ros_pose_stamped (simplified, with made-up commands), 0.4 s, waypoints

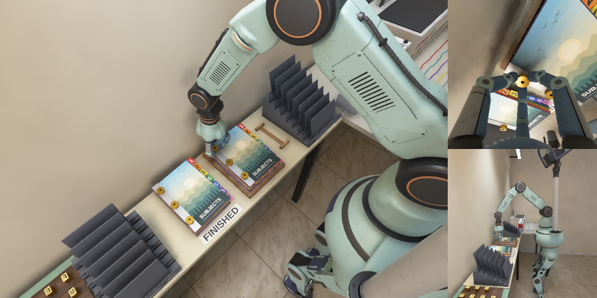R 485 140 76, 1 0 -100, -100 -3 -1, 19, tips 0 -17 147, 15 9 146, -16 9 146. Base. Camera 59 434 803, 45 -35 -82, -68 -73 -6
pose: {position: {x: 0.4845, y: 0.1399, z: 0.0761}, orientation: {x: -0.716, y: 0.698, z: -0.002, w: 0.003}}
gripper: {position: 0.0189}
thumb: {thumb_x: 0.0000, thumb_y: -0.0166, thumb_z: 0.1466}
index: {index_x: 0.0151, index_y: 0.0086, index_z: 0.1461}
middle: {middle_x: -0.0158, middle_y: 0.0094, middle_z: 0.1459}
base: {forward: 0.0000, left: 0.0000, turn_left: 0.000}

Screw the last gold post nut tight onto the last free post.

pose: {position: {x: 0.4845, y: 0.1399, z: 0.0741}, orientation: {x: -0.557, y: 0.831, z: -0.002, w: 0.003}}
gripper: {position: 0.0044}
thumb: {thumb_x: 0.0000, thumb_y: -0.0106, thumb_z: 0.1436}
index: {index_x: 0.0091, index_y: 0.0046, index_z: 0.1431}
middle: {middle_x: -0.0097, middle_y: 0.0062, middle_z: 0.1431}
base: {forward: 0.0001, left: 0.0000, turn_left: 0.000}
